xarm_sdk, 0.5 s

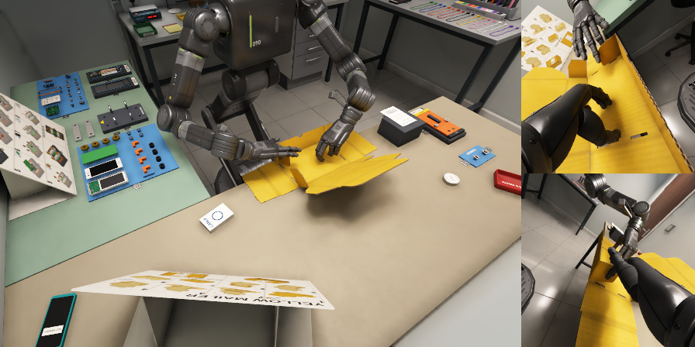R 400 -209 836, 7 33 -94, 19 92 34, 0, tips 55 104 74, 20 80 125, -1 127 125, -18 145 98, -40 123 85. L 466 -4 817, 1 0 -100, -6 100 0, 52, tips 15 -13 125, 24 -80 125, 6 -80 125, -10 -40 66, -22 -39 60. Base. Camera 948 -649 1524, -56 40 -73, 58 81 -1
right.set_servo_cartesian([399.8, -208.7, 836.1, 160.3, 0.0, 168.1])
right.set_gripper_position(0)
right.move_thumb(55.2, 104.2, 74.2)
right.move_index(20.1, 80.2, 125.3)
right.move_middle(-1.2, 126.8, 124.8)
right.move_ring(-17.9, 144.5, 97.6)
right.move_little(-40.0, 122.8, 84.9)
left.set_servo_cartesian([465.8, -4.4, 817.3, 179.9, 0.3, -176.4])
left.set_gripper_position(464)
left.move_thumb(15.4, -12.9, 124.5)
left.move_index(23.8, -80.4, 125.2)
left.move_middle(6.2, -80.4, 125.1)
left.move_ring(-10.2, -40.1, 65.8)
left.move_little(-21.7, -38.8, 60.0)
base.move(0.0, 0.0, 0.0)

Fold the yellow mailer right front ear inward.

right.set_servo_cartesian([362.8, -165.7, 836.9, 160.2, 0.0, 169.0])
right.move_thumb(55.2, 104.7, 74.3)
right.move_index(24.4, 85.0, 125.6)
right.move_middle(-3.3, 129.1, 123.2)
right.move_ring(-17.8, 145.0, 97.2)
right.move_little(-39.8, 123.4, 84.9)
left.set_servo_cartesian([463.4, -0.8, 802.9, 178.8, -0.2, -176.3])
left.set_gripper_position(485)
left.move_thumb(15.4, -13.9, 124.5)
left.move_index(22.8, -79.3, 126.2)
left.move_middle(6.5, -86.7, 127.3)
left.move_ring(-10.3, -40.2, 65.8)
left.move_little(-21.4, -38.8, 59.8)
base.move(-0.1, 0.0, 0.0)
